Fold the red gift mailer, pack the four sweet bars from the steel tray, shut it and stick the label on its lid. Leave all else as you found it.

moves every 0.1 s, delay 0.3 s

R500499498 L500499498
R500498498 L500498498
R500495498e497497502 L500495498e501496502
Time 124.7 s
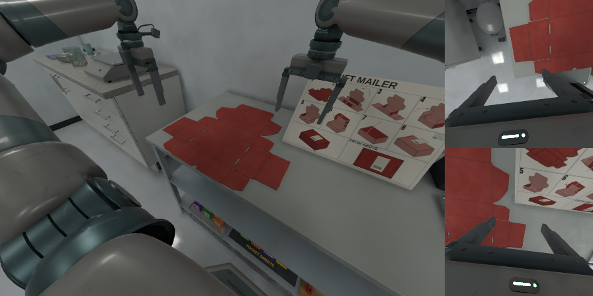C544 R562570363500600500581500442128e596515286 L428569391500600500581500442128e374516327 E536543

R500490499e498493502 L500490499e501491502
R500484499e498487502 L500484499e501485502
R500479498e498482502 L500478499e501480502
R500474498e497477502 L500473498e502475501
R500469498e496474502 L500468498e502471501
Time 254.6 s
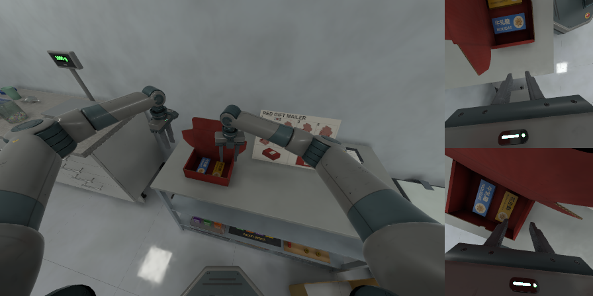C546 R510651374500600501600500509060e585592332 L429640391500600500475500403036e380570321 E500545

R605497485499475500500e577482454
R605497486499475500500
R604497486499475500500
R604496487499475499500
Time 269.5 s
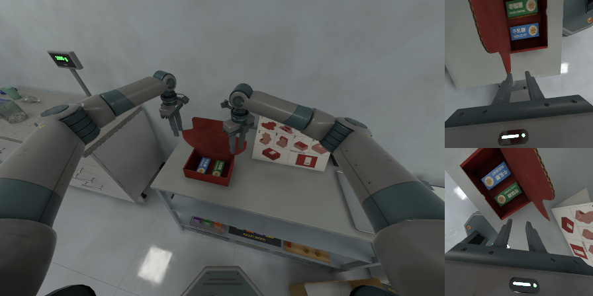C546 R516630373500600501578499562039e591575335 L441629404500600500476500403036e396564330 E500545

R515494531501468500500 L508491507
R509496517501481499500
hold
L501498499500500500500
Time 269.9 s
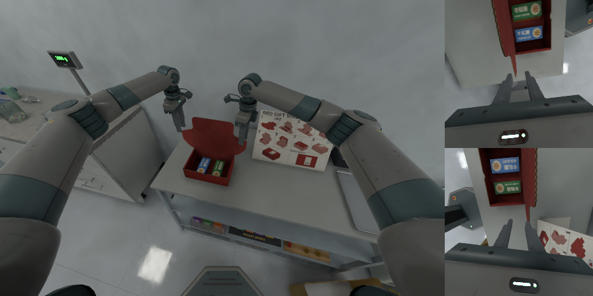C546 R524626385500600499539501592036e592570335 L444626408500600500476500403036e402562333 E500545

hold
hold
hold
hold
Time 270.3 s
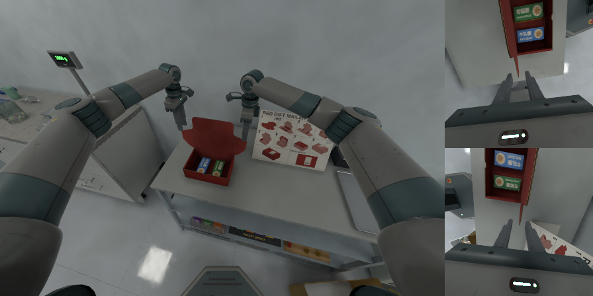C546 R526625389501600500524500597036e591568335 L445625409500600500476500403036e403561334 E500545

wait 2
L501499498
hold
L501499498
hold
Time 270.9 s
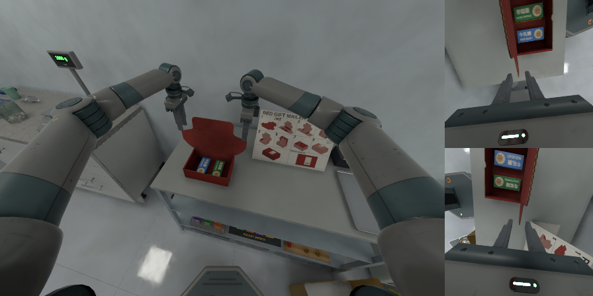C546 R526625389501600500524500597036e591568335 L445625409500600500476500403036e404561334 E500545

hold
R500510499501500500494 L500509498501500500494e503504501
R499521498501500500489 L500520498501500500488e502508500
R499531498 L501530497
R499532498501500500492 L501532498501500500492
R500524498 L501524498
R500513498501501500492 L500513498501500500493
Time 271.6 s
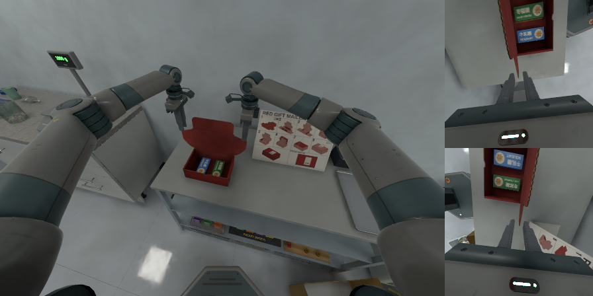C546 R526627389501600501524499597025e591570335 L446627409500600501476501403024e403562334 E500545

R500505497501504500500 L500504497501496499500
R499501496501510500493 L499500496501491499493
R498500492501521500500e499501500 L499499492500480499500
R496500488501532501500 L499500487500468499500
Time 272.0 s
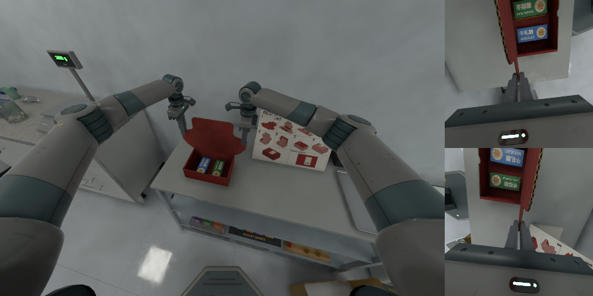C546 R525635389501600501524499597007e591574334 L446635408500600501476501403007e403566333 E500545

R492500484500543501500 L500500481500457499500
R488500482500551501500 L502500477500449499500
R484500481500557502500 L506500474499443499500
R480500482500562502500 L510500473499439499500e491506495
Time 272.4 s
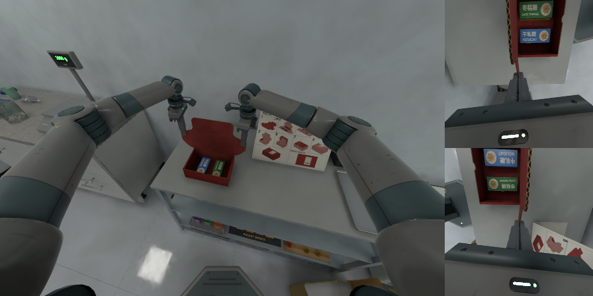C546 R525636387501600502541498591002e592575334 L445636407501600502493502400002e401567332 E500545

R477500485500564502500 L514500475499436499500e496506497
R475499488500565502500 L517499477498435498500e500506499
R473499492500565503500 L520499479497434497500e504507501
R473499495500565505500 L522499482496435495500
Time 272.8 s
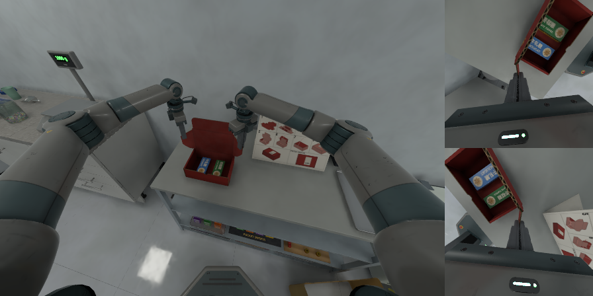C546 R520636382501600502584498555002e591579334 L447636400501600503548502412002e395569330 E500545

R473499498499564509500e485517499 L523499484495436493500
R475500501499562513500e493519496 L524499487493438490500
R477500503499559516500 L523500490491441487500
R480500506498556517500 L522500494489444486500
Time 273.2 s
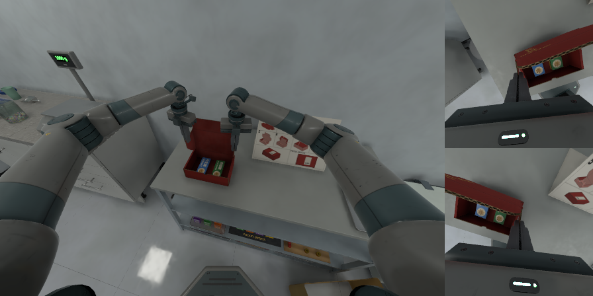C546 R512636379500600502599500490002e584583335 L453636394502600502593499463002e394571329 E500545

R483500507496551517500 L519500497488449487500
R487500509496545515500 L516500500488455489500
R492501506496532512500 L510501501491468492500
R497501504498519508500
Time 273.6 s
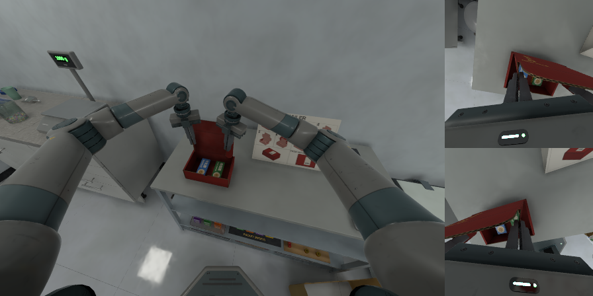C546 R503637380490599505574511434005e581588334 L461636391511599500596489524005e395575329 E500545

hold
hold
R504500500
hold
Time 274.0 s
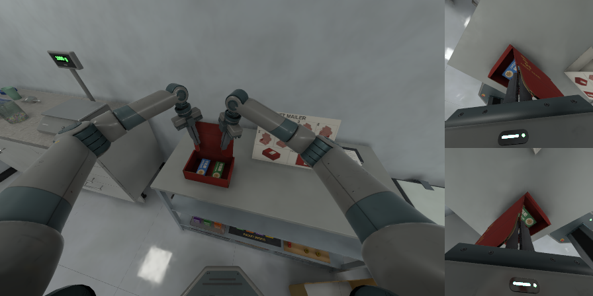C546 R499637382481598506543514411004e580593333 L466636391520598496580486559004e397578329 E500545

R505500499500498501500 L496500501500501498500
R510500495498481500500 L489499500498518501500
R517499490495462498500 L480499499496538503500
R525498488493446498500 L473498500495554505500
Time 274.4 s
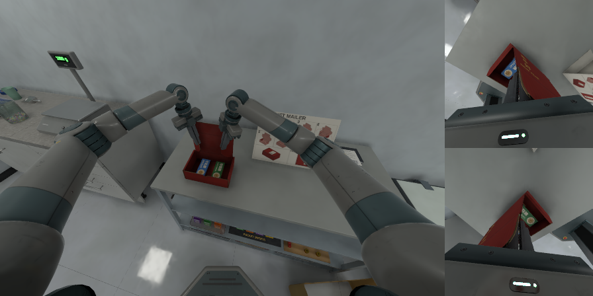C546 R499637383480598506540514410004e580593333 L466636391520598496578486561003e397578329 E500545

R530497489491439498500e498476509 L469497503494561506500e532480514
R531496492492440499500e498469510 L470496507494559505500
R530496495493447499513e497468510 L472496509494554504513
R525497498495458500500e498471508 L477497509496542502500
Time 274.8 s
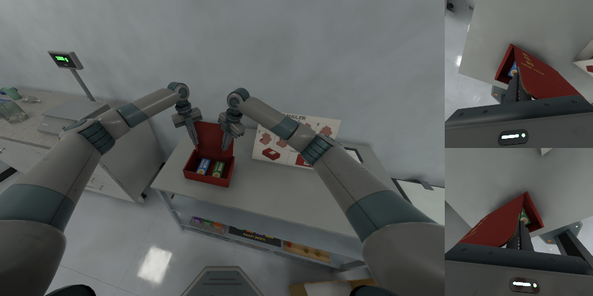C546 R502637381482598496567509426003e580591334 L463636390514598488594491534003e401576331 E500545

R518496499497469501522e500474506 L485496506498532501519
R511493499499478500500 L491493504500522501500
R508487500500485500500 L495488503500515501500
R506474503500490500500e496474505 L498477505500509500500
